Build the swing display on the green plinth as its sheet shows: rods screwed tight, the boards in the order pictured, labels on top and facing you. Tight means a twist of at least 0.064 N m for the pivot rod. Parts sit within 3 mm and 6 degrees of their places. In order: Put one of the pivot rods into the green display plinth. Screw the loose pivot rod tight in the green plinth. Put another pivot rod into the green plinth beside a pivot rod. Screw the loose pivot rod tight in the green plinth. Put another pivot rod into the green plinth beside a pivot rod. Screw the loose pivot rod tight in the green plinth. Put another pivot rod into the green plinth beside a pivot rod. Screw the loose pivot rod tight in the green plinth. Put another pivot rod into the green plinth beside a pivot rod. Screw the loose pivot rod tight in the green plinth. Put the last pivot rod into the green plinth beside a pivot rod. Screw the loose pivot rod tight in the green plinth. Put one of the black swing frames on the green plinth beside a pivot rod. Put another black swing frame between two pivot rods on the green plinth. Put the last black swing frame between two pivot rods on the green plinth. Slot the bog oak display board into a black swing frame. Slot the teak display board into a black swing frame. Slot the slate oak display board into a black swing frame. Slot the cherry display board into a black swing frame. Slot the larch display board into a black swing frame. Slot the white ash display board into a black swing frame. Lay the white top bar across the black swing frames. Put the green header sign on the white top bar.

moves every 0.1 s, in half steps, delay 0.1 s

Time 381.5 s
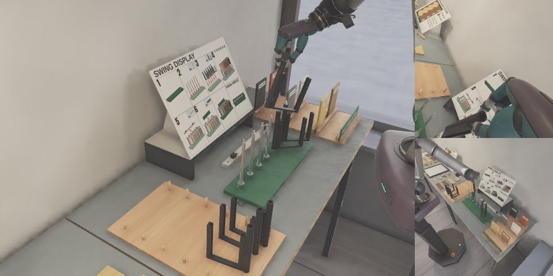C532 R559603519472596496406472482003t515533624i517557626m507545563r490543556l478541551e603514458

R526554539
R512540516
R504522501
hold
Rt500517494
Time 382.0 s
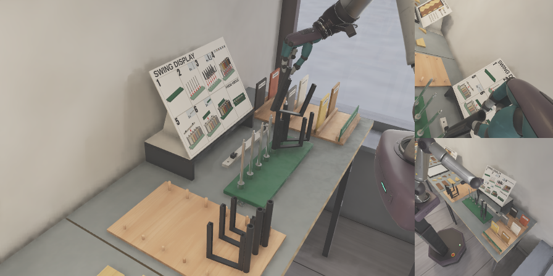C532 R563611526472596496406472482003t518533624i517557626m507545563r490543556l478541551e601519465

hold
hold
hold
R501498496
R502498494
